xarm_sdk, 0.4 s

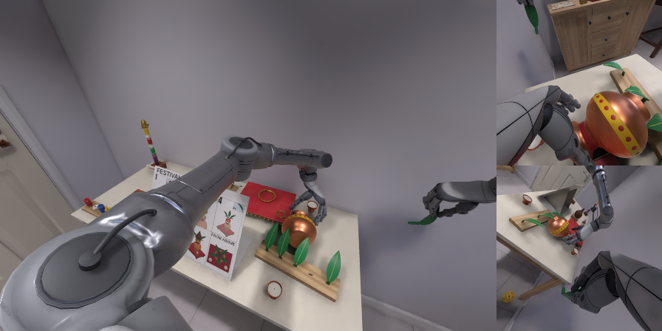R 820 -157 949, 25 3 -97, -9 100 1, 0, tips 17 43 134, 25 56 134, 6 59 134, -11 55 132. L 692 206 803, -43 21 -88, -25 91 34, 98, tips 9 6 134, 25 -108 136, 6 -109 135, -11 -109 131. Base. Head 38 34. Camera 128 55 1410, 65 51 -56, 62 -79 0
right.set_servo_cartesian([820.2, -157.4, 949.0, 179.4, 14.4, -175.1])
right.set_gripper_position(0)
right.move_thumb(17.3, 42.7, 133.6)
right.move_index(24.5, 56.1, 134.1)
right.move_middle(6.1, 58.7, 134.5)
right.move_ring(-11.2, 54.5, 131.6)
left.set_servo_cartesian([692.1, 205.8, 803.0, 159.1, -19.7, -157.1])
left.set_gripper_position(806)
left.move_thumb(9.3, 6.0, 134.1)
left.move_index(24.7, -108.1, 136.0)
left.move_middle(6.4, -108.9, 135.3)
left.move_ring(-11.3, -109.1, 131.3)
base.move(0.0, 0.0, 0.0)
head.move(38.2, 33.8)

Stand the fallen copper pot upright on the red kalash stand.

right.set_servo_cartesian([820.1, -157.0, 949.2, 179.5, 14.4, -175.0])
right.move_thumb(19.3, 52.0, 130.6)
right.move_index(22.9, 47.8, 130.5)
right.move_middle(6.5, 55.1, 132.5)
right.move_ring(-11.3, 55.4, 131.6)
left.set_servo_cartesian([676.2, 213.5, 771.0, 159.1, -19.7, -157.1])
left.set_gripper_position(635)
left.move_thumb(11.2, -5.6, 134.1)
left.move_index(24.7, -97.1, 135.9)
left.move_middle(6.4, -95.5, 135.3)
left.move_ring(-11.3, -95.4, 131.3)
base.move(0.0, -0.1, 0.0)
